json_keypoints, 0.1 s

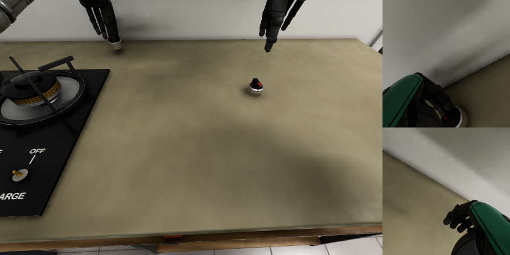R 661 -196 112, 1 1 -100, 98 -18 1, 64, tips 15 8 124, 21 86 125, 4 88 125, -12 87 122, -28 88 109. L 822 233 52, 0 0 -100, -98 -20 0, 7, tips 16 -34 124, 21 -57 125, 4 -55 126, -12 -51 121, -27 -53 109. Base. Camera 239 -2 286, 64 -2 -77, -2 -100 1
{"right": {"points": [660.1, -196.7, 231.8, 620.3, -188.2, 111.4, 702.6, -203.5, 112.3], "thumb": [14.8, 8.3, 124.4], "index": [20.9, 86.2, 125.5], "middle": [4.3, 87.9, 125.2], "ring": [-12.4, 87.3, 121.6], "little": [-27.5, 88.4, 109.2]}, "left": {"points": [822.4, 233.1, 172.4, 809.3, 230.8, 52.4, 835.5, 236.0, 52.4], "thumb": [15.6, -34.2, 123.7], "index": [20.9, -56.5, 124.6], "middle": [3.9, -55.1, 125.8], "ring": [-12.3, -50.7, 121.5], "little": [-27.2, -52.9, 109.3]}, "base": [0.0, 0.0, 0.000]}

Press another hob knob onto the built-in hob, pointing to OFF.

{"right": {"points": [640.3, -243.2, 231.3, 611.3, -232.3, 111.3, 670.0, -252.6, 111.3], "thumb": [14.8, 20.3, 124.4], "index": [20.9, 74.2, 125.5], "middle": [4.3, 75.9, 125.2], "ring": [-12.4, 75.3, 121.6], "little": [-27.5, 76.4, 109.2]}, "left": {"points": [812.0, 232.2, 207.8, 802.0, 230.7, 87.8, 821.6, 234.6, 87.8], "thumb": [16.4, -52.6, 116.9], "index": [20.0, -46.6, 120.6], "middle": [4.8, -46.1, 120.8], "ring": [-12.3, -51.0, 121.4], "little": [-27.1, -52.9, 109.3]}, "base": [-0.1, 0.0, 0.000]}
